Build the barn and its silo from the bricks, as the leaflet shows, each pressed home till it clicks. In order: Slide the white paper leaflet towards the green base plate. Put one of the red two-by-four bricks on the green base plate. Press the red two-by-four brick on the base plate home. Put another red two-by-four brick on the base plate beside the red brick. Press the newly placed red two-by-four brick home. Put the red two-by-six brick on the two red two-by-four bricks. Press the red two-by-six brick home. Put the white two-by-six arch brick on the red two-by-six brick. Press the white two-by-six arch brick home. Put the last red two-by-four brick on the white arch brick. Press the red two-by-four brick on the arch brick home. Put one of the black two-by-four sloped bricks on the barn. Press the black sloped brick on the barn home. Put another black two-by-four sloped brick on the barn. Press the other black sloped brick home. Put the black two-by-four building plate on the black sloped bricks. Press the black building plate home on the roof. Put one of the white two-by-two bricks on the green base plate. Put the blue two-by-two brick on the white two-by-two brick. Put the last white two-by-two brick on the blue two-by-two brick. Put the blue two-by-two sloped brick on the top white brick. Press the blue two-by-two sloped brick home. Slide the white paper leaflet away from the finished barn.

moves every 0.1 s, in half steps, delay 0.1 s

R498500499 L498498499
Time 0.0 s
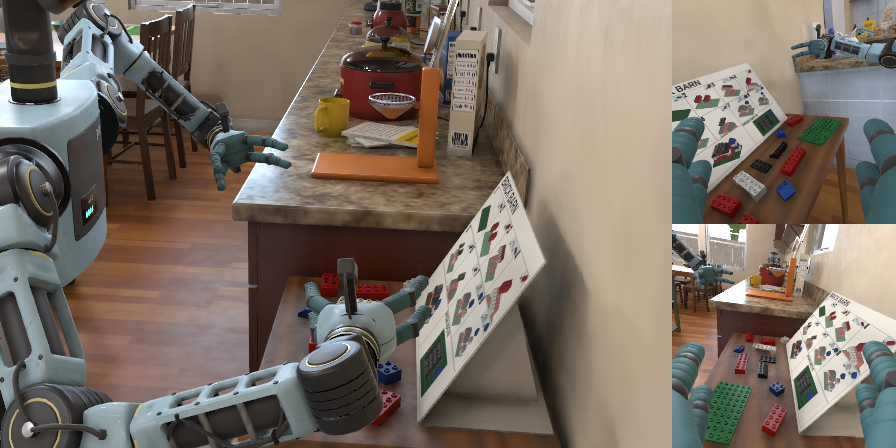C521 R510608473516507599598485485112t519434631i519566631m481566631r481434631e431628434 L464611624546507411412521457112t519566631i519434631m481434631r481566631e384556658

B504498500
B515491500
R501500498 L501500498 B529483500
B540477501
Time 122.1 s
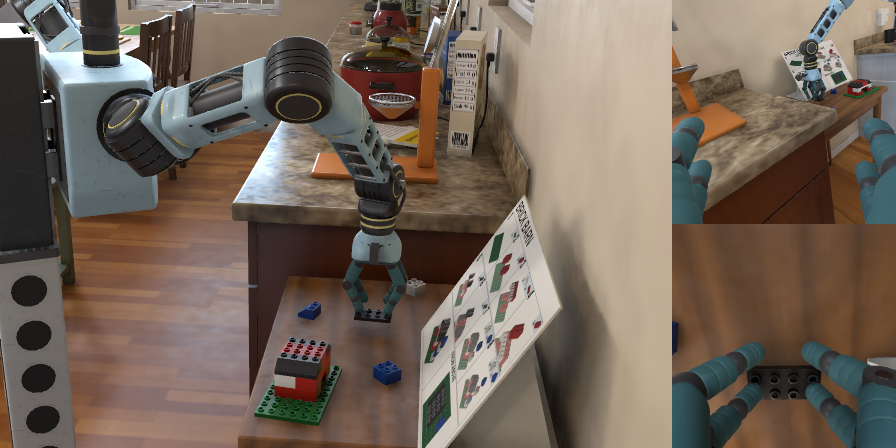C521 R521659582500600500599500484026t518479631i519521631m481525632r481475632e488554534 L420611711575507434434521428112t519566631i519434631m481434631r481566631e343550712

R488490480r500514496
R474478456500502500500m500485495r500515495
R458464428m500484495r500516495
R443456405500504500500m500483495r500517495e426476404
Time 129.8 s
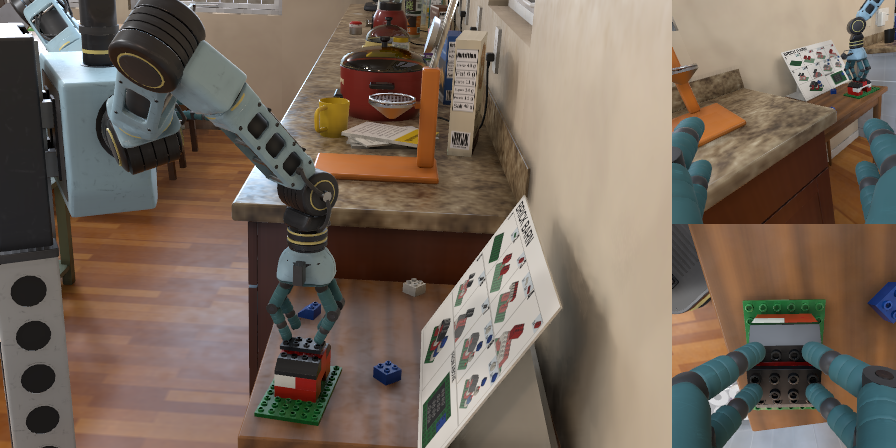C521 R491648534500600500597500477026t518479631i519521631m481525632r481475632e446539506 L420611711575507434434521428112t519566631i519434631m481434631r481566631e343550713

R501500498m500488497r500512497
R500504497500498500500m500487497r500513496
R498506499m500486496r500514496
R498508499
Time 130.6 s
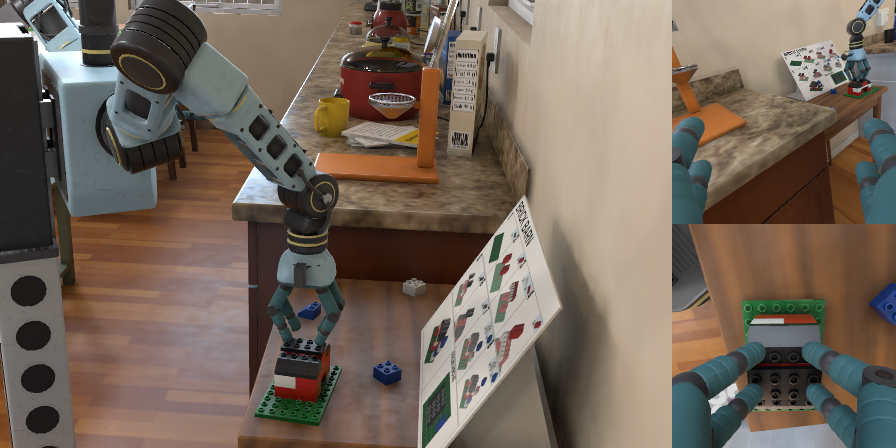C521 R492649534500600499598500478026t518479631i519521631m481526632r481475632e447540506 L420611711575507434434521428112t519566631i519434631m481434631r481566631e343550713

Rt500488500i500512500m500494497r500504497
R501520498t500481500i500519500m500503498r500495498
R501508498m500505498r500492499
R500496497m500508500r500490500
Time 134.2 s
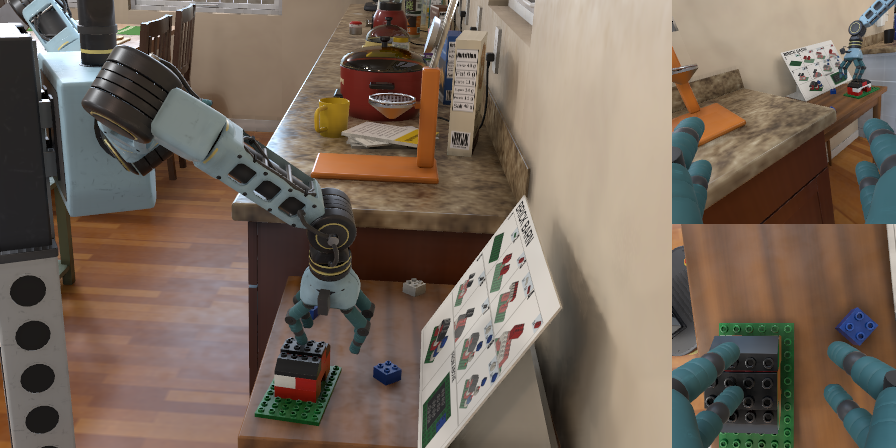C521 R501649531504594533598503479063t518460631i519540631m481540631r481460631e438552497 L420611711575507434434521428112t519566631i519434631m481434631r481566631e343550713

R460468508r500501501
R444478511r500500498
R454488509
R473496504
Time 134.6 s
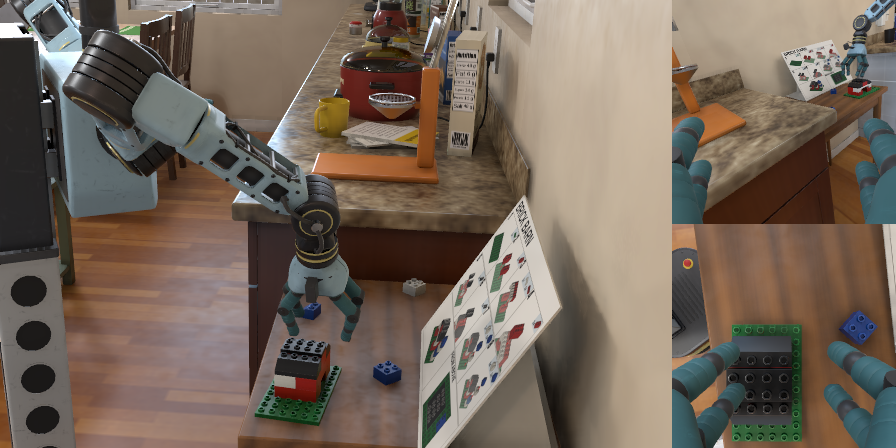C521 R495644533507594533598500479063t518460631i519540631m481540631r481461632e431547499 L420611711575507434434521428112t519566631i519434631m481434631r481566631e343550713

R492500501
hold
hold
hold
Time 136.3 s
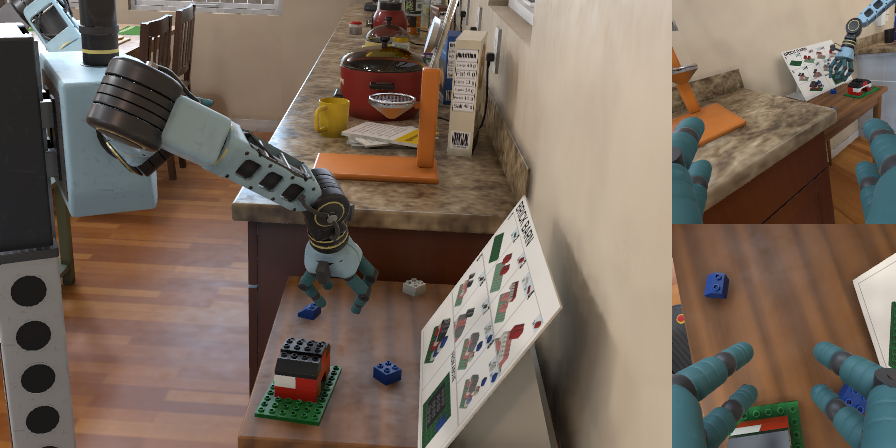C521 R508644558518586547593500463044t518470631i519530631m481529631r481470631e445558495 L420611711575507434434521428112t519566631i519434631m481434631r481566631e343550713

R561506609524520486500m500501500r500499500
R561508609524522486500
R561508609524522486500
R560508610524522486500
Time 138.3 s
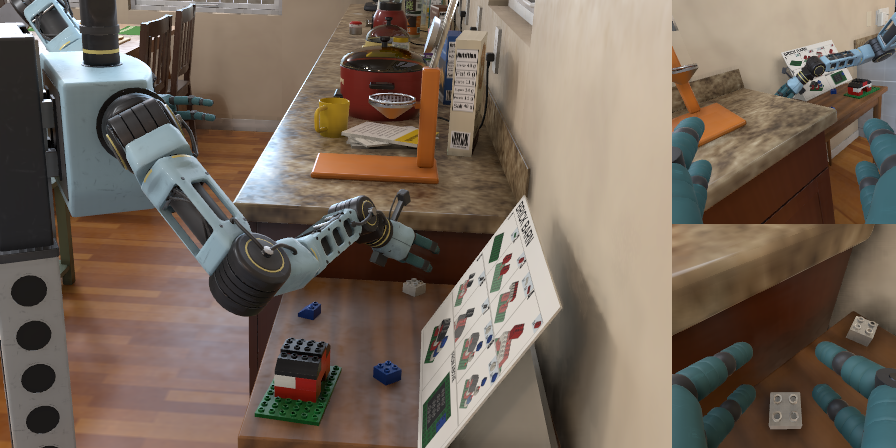C521 R543653620560553560571500429045t518470631i519531631m481530631r481469631e471622521 L420611711575507434434521428112t519566631i519434631m481434631r481566631e343550713

R500554497
R500548497
R497536497t500506500i500494500m500494500r500506500
R498522499t500512500i500488500m500488500r500512500
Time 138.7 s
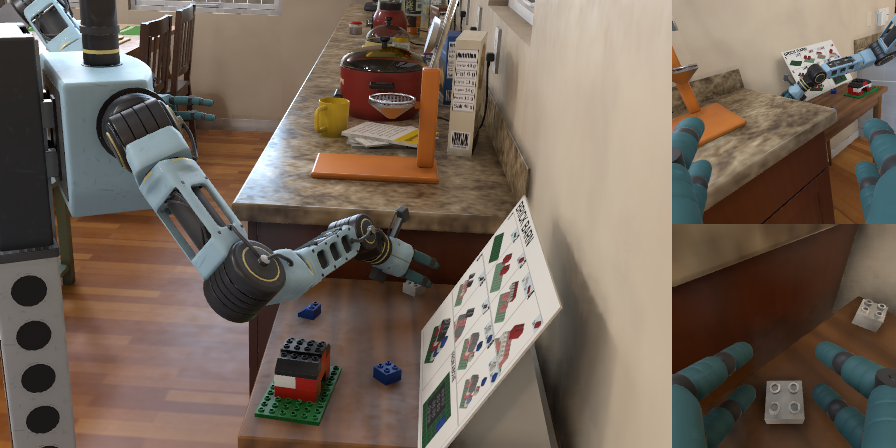C521 R543661619560553560570500429043t518471631i519530631m481530631r481470631e469625522 L420611711575507434434521428112t519566631i519434631m481434631r481566631e343550713

Rt500506500i500494500m500494500r500506500
Rt500507498i500490498m500490498r500510498
Rt500513495i500480493m500479493r500521493
Rt500520491i500470486m500469485r500532485
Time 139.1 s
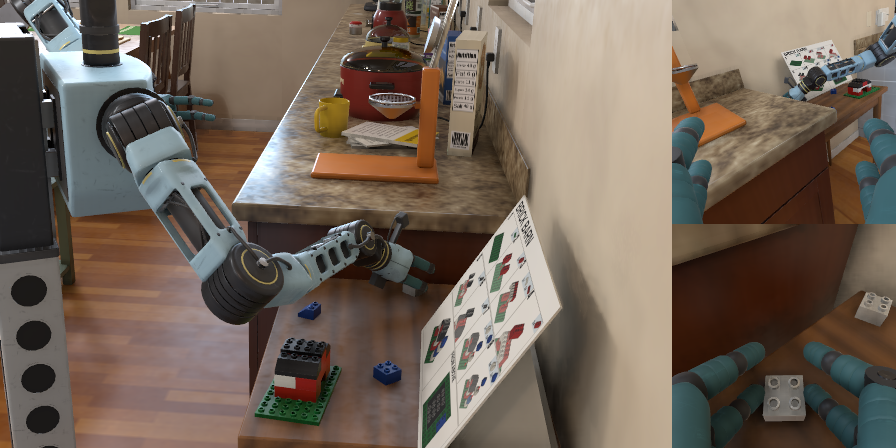C521 R543663619560553560570500429018t518483630i519517629m481522631r481478631e469625523 L420611711575507434434521428112t519566631i519434631m481434631r481566631e343550713

Rt500517493i500474487m500468485r500532485
Rt500507497i500489494m500472487r500528487
Rt500489505i500515507m500497500r500503500
R500490497t500489505i500516507m500497500
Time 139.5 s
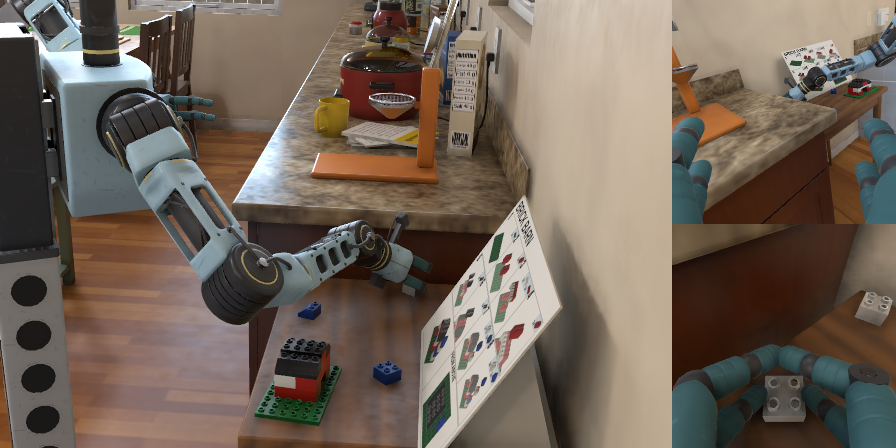C521 R543663620560553560570500429000t519491627i519505625m481521631r481479631e469625523 L420611711575507434434521428112t519566631i519434631m481434631r481566631e343550713

R500478497m500496500
R498464499i500507503m500495500r500505500
R498456499m500494500r500506500
R498466499m500493499r500507499
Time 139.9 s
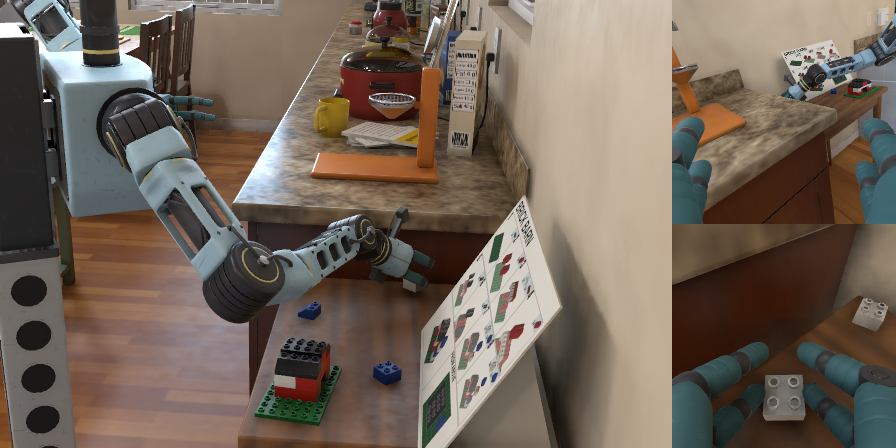C521 R543658619560553560570500429021t518481631i519518631m481522632r481478632e470624522 L420611711575507434434521428112t519566631i519434631m481434631r481566631e343550713

Rm500492499r500508498
hold
Rm500491498r500509498
R498498499
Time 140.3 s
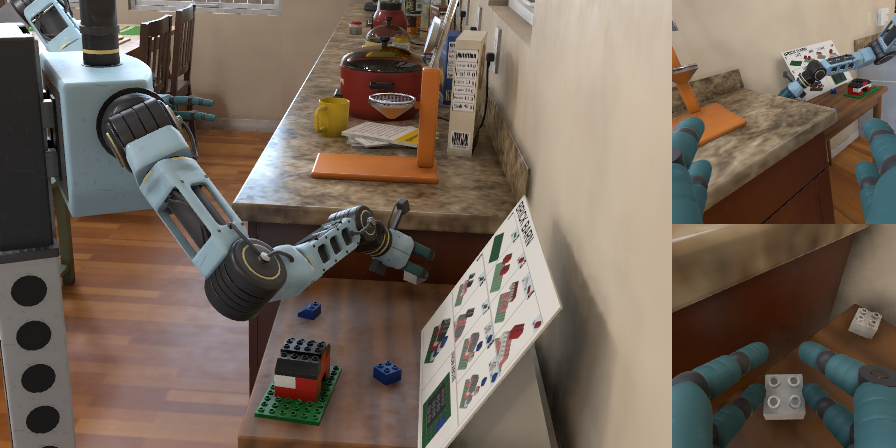C521 R543656619560553560570500429021t518481631i519518631m481522633r481478632e470623521 L420611711575507434434521428112t519566631i519434631m481434631r481566631e343550713

Rm500490497r500510497
Rr500511497
Rm500489496r500511496
R498498496r500512496
Rm500488496
Rm500487496r500512496
Rr500513496
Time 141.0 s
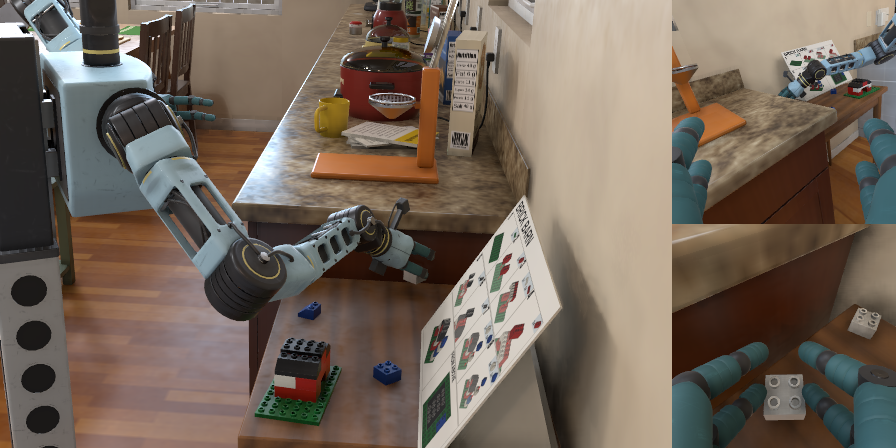C521 R543656619560553560570500429021t518481631i519518631m481521632r481479632e470623521 L420611711575507434434521428112t519566631i519434631m481434631r481566631e343550713

Rm500486495r500513495
Rr500514495
Rm500485495
R495496491501498498500m500485495r500515495
R489494478501496498500m500485494
R478488451500492500500m500484494r500516494
R465482420500490500500e482422418
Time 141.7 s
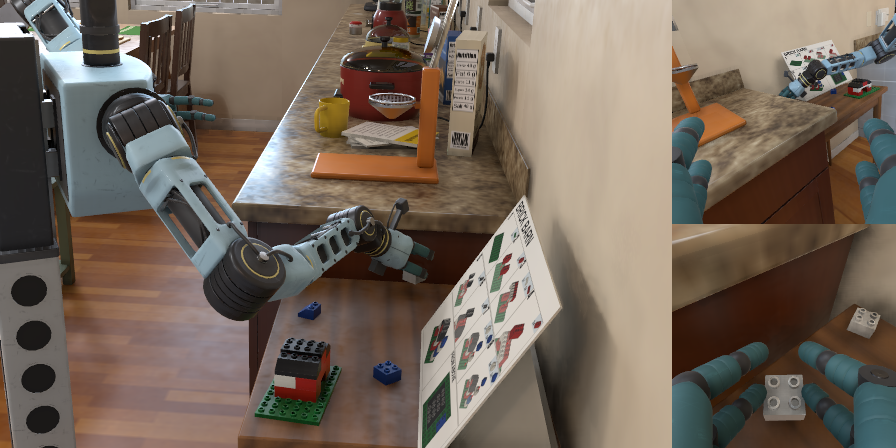C521 R542655617560552561571500430021t518481631i519518631m481521632r481479632e469621517 L420611711575507434434521428112t519566631i519434631m481434631r481566631e343550713

R452474397500486500500m500483494r500517494
R445472381500484500500
R446472386500482500500m500482494r500518494
R452474404500484500500
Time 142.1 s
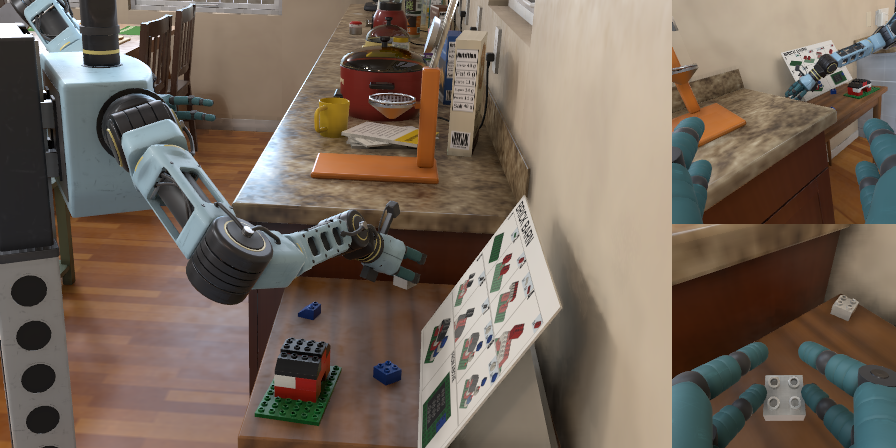C521 R535652601556552565576500435021t518481631i519518631m481521631r481479631e464600501 L420611711575507434434521428112t519566631i519434631m481434631r481566631e343550713

R458478422500484500500m500481493r500519493
R459482430499486502500
R460486429499486502500r500520493
R462488423497488503500m500480493
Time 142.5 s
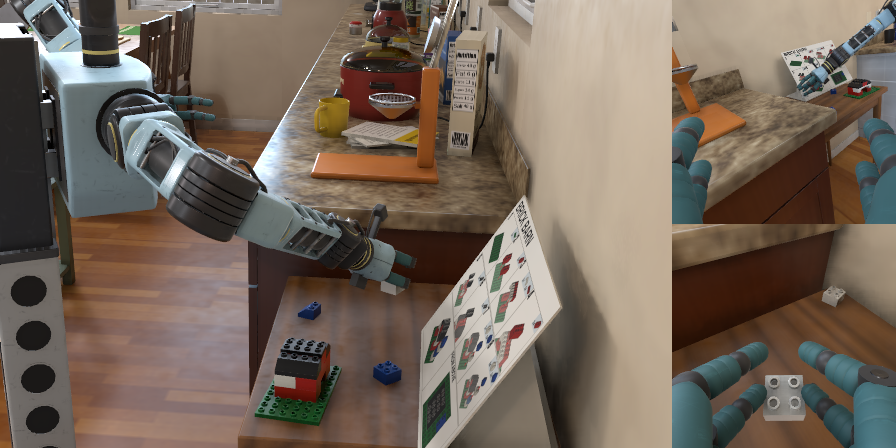C521 R528648588550552569581499442021t518481631i519518631m481521631r481479631e460579497 L420611711575507434434521428112t519566631i519434631m481434631r481566631e343550713

R462490423500490503500r500521493
R459490418500490503500m500479492r500521492
R453486402502486501500e423454481
R446484386500484500500m500478492r500522492e424438489
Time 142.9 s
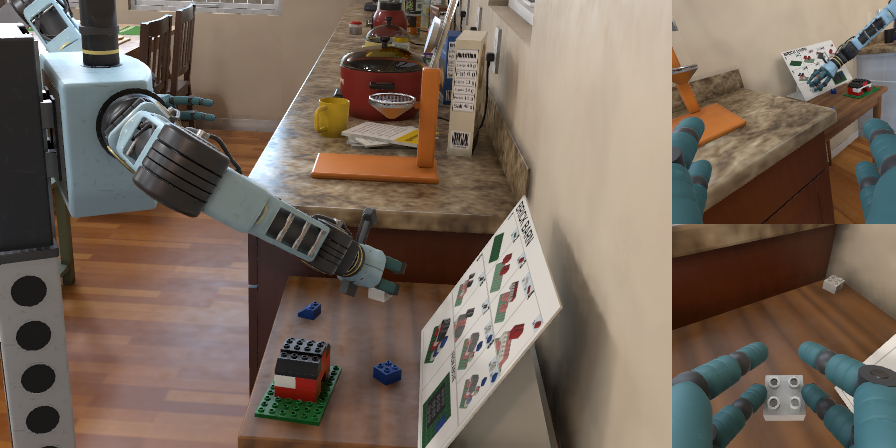C521 R522646575546553572584500447021t518481631i519518631m481521631r481479631e449573493 L420611711575507434434521428112t519566631i519434631m481434631r481566631e343550713

R442482375500482500500
R440480371500482500500
R441482370500480500500m500477491r500523491
R440484368500480500500
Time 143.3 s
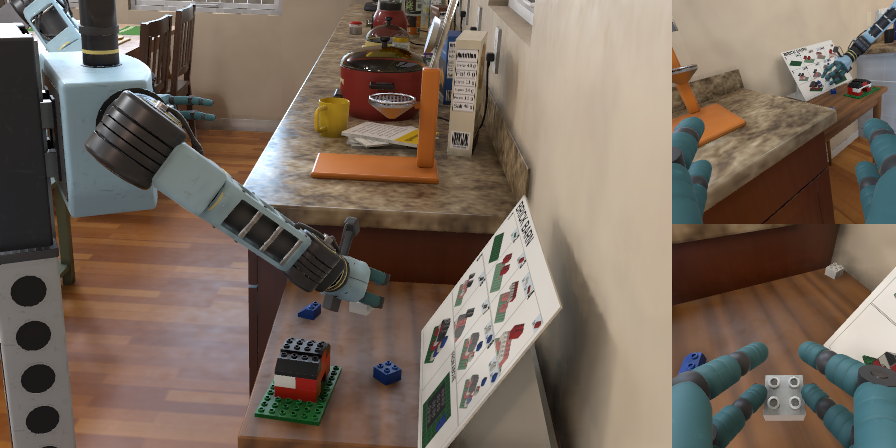C521 R512643555539553576589500455021t518481631i519518631m481521631r481479632e437562492 L420611711575507434434521428112t519566631i519434631m481434631r481566631e343550713

R440488368500480500500m500476491r500524491
R438490370500480500500
R438492370502480501500m500475491e477492502
R440494371500480503500m500475490r500525490e487500500
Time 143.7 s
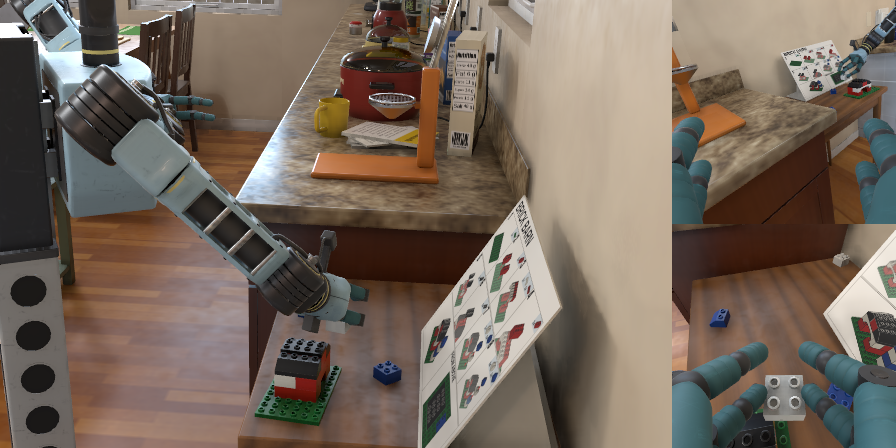C521 R502641534531553579594499465021t518481631i519518631m481521631r481479632e431558494 L420611711575507434434521428112t519566631i519434631m481434631r481566631e343550713

R442498378499480502500
R449508394499482502500m500474490r500526490
R462524423m500474489r500526489
R476542450500492500500r500527489
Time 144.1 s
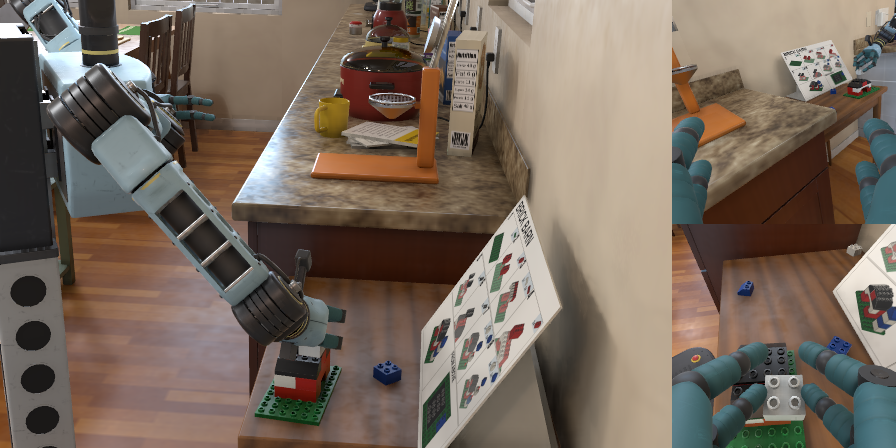C521 R493641515522553582597500474021t518481631i519518631m481521632r481479632e431559493 L420611711575507434434521428112t519566631i519434631m481434631r481566631e343550713

R489558476m500473489
R495566491
R498570499m500473488r500528488
R500562500m500472488
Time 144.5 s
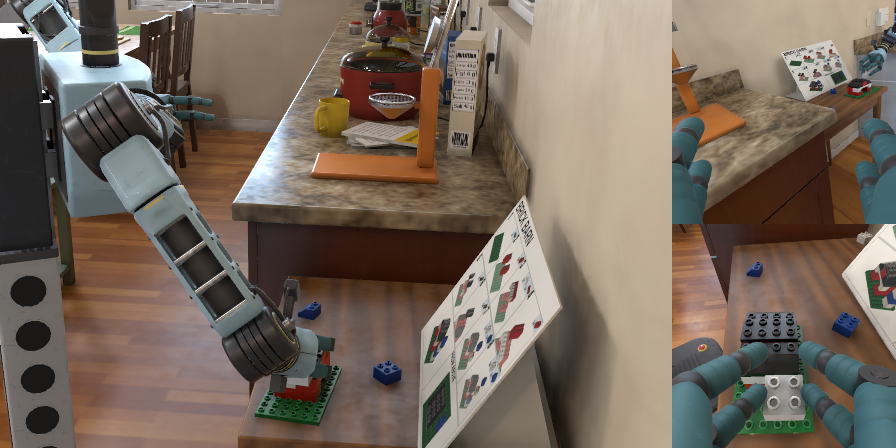C521 R491650511520552583597499477021t518481631i519518631m481521632r481479632e436566491 L420611711575507434434521428112t519566631i519434631m481434631r481566631e343550713

R500550500
R500534500r500529488
Rm500471487r500529487
hold
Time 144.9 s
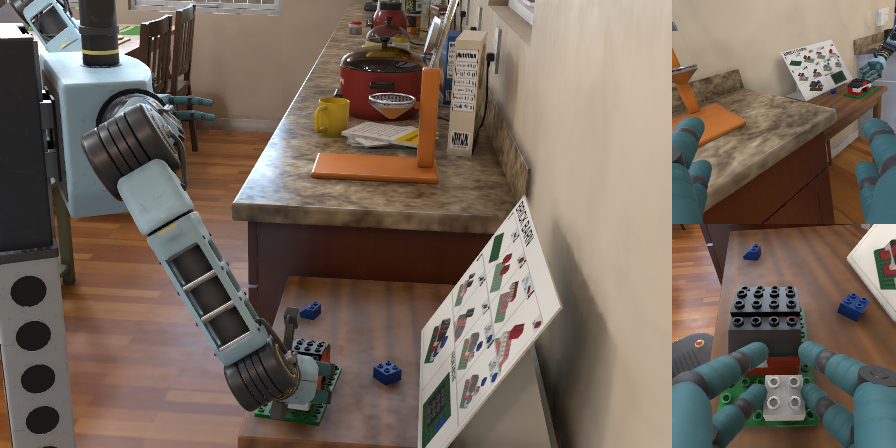C521 R491658510520552583597499477021t518481631i519518631m481521632r481479632e440570491 L420611711575507434434521428112t519566631i519434631m481434631r481566631e343550713

Rr500530487
Rm500470487
Rm500470486r500530486
Rr500531486
Rm500469486
hold
R499502502m500469485r500532485
Rm500468485
hold
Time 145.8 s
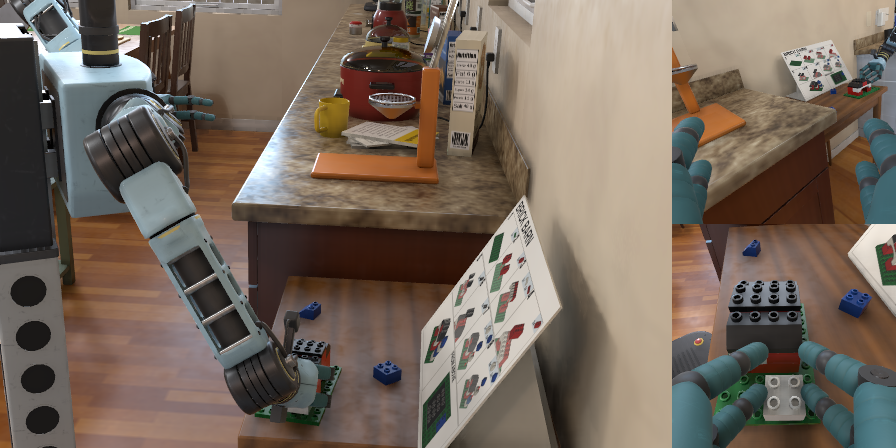C521 R491659511520553583597499477021t518481631i519518631m481521632r481479632e440570491 L420611711575507434434521428112t519566631i519434631m481434631r481566631e343550713

hold
R500500500m500467484r500533484
R501502498500498500500
R501504498
R501508498m500466483r500534483
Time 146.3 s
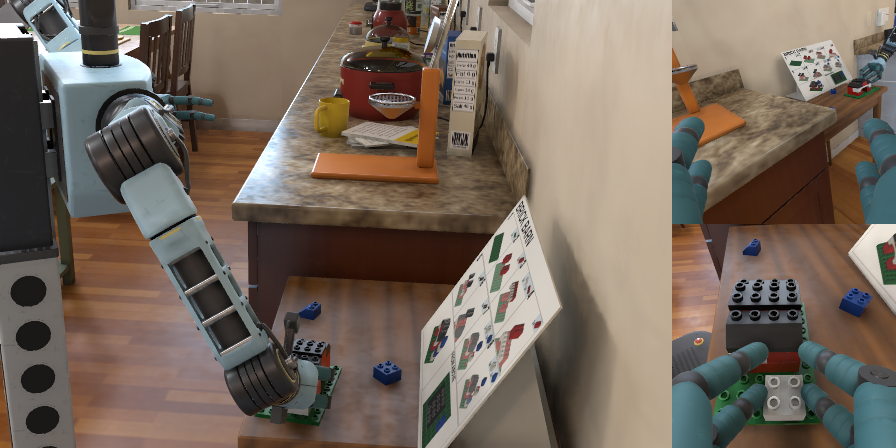C521 R491659510520553583597499477021t518481631i519518631m481521632r481479632e441570491 L420611711575507434434521428112t519566631i519434631m481434631r481566631e343550713

R500508500
R499508502
R499508502r500535483
R499512502m500465482
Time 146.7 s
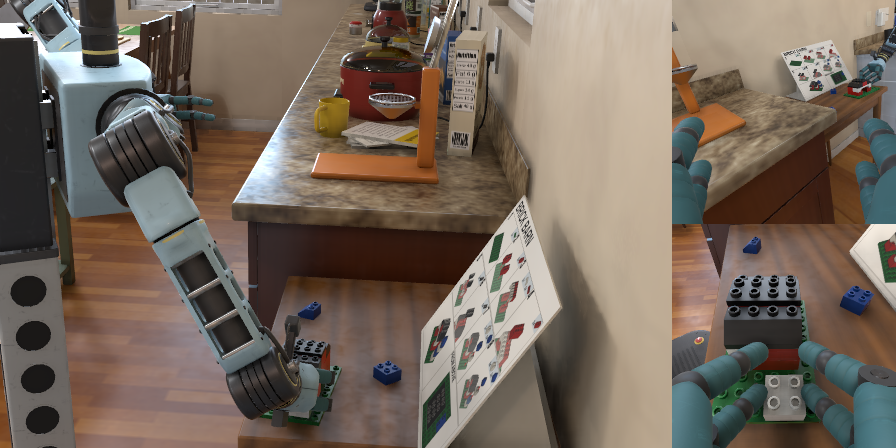C521 R491660510520553583597499477021t518481631i519518631m481521632r481480631e442571491 L420611711575507434434521428112t519566631i519434631m481434631r481566631e343550713

R500516503r500535482
R499522504
Rm500464481
R500516503t500494501i500507500m500470484r500529485
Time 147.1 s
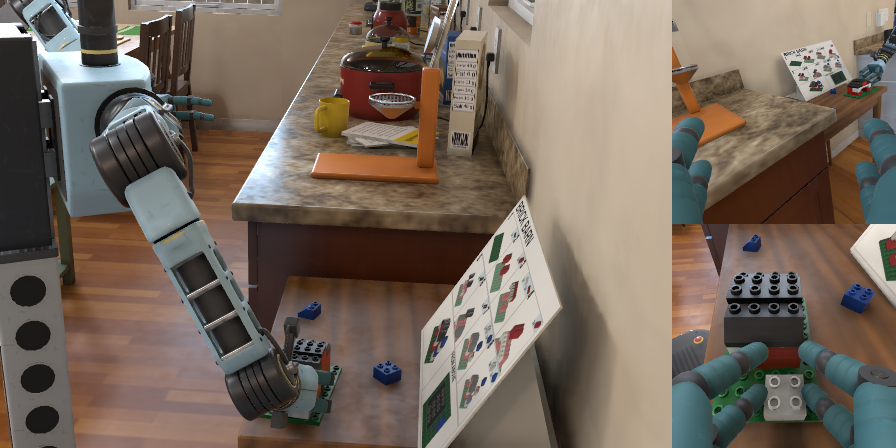C521 R491661511520553583597499477021t518481631i519518631m481521632r481480631e442572491 L420611711575507434434521428112t519566631i519434631m481434631r481566631e343550713

R500502503t500488501i500512500m500476487r500523488
R502496501t500489500m500477487r500522488e491500498
R500494500m500479488r500520489
Rm500480490r500518491
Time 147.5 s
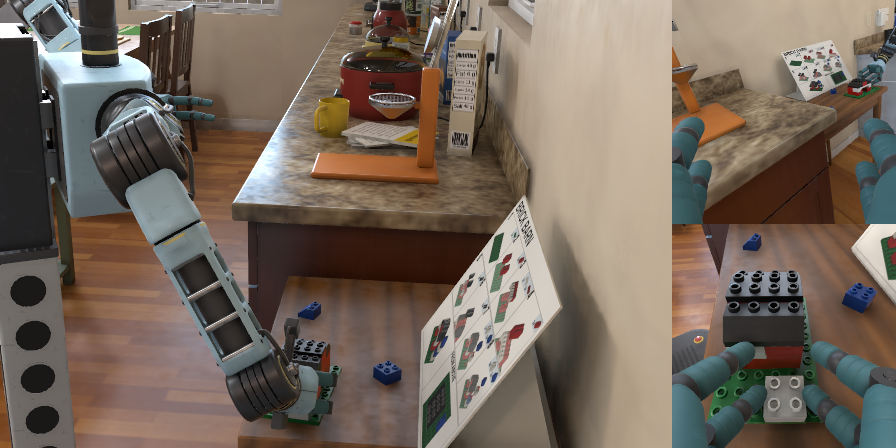C521 R491661511519553583597499478043t518470631i519529631m481521629r481479630e441572491 L420611711575507434434521428112t519566631i519434631m481434631r481566631e343550713

Rm500482492r500517492
Rm500484493r500516493
Rm500486494r500514494
Rm500487495r500513495
R500500500m500489497r500512496
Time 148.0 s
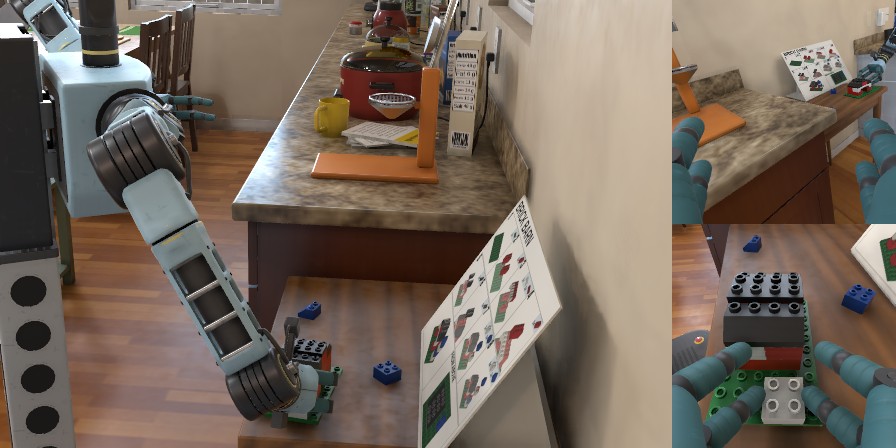C521 R491661511519553583597499477045t518469631i519530631m481521629r481478629e441571491 L420611711575507434434521428112t519566631i519434631m481434631r481566631e343550713

Rm500491498r500510497
Rm500493498r500509498
Rm500494499r500507498
Rm500495499r500505499
Rm500497500r500504500
Rm500499500r500502500
Rm500500501r500501500
Rm500501501r500499500
Rm500503501r500498501
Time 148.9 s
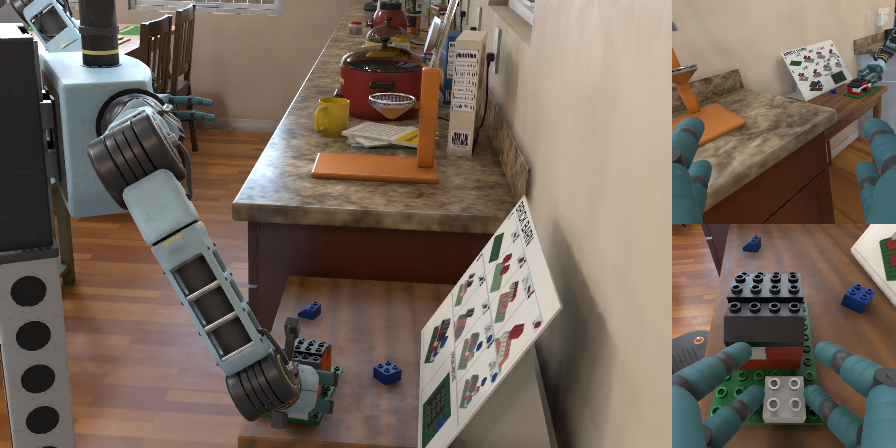C521 R491661511519553583597499477045t518469631i519530631m481523630r481477630e441572491 L420611711575507434434521428112t519566631i519434631m481434631r481566631e343550713

Rm500503501r500497501
Rm500505501r500495501
Rm500505501r500494501
Rm500504500
Rm500503500
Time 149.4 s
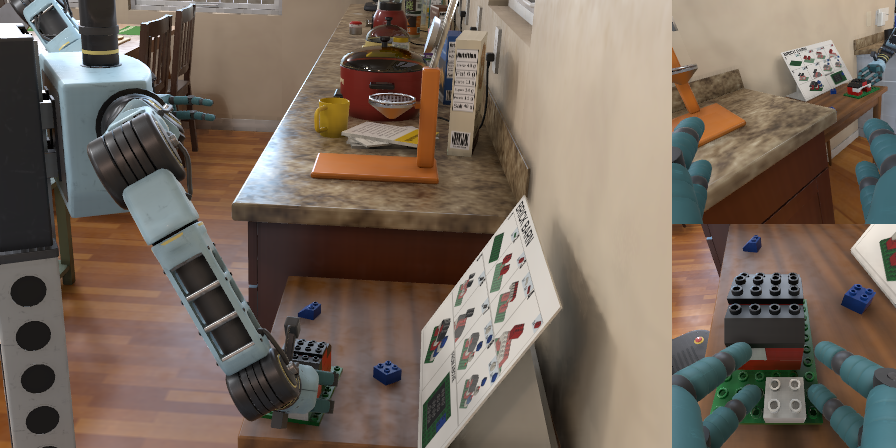C521 R491661511519553583597499477045t518469631i519530631m481528631r481472631e441572491 L420611711575507434434521428112t519566631i519434631m481434631r481566631e343550713

Rr500498500
hold
R500494500
R497484500
R494466498
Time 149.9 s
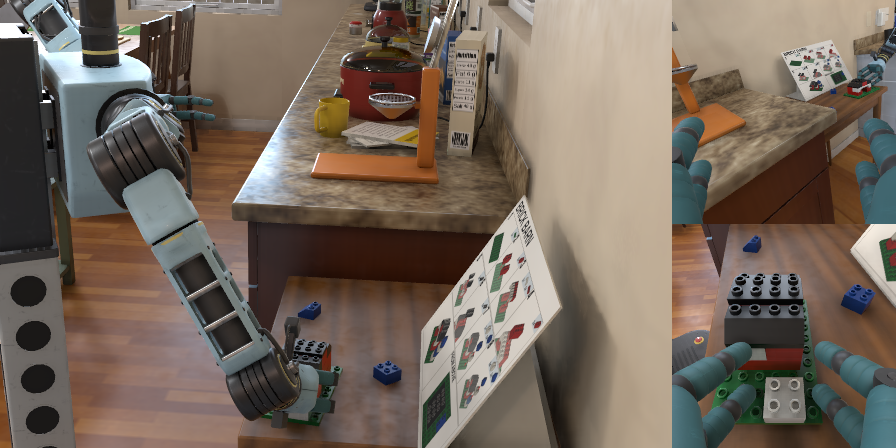C521 R491660511519553583597499478045t518469631i519530631m481530631r481469631e441571491 L420611711575507434434521428112t519566631i519434631m481434631r481566631e343550713

R488442496
R482418493
R481402492e446442510
R478394492e445440514
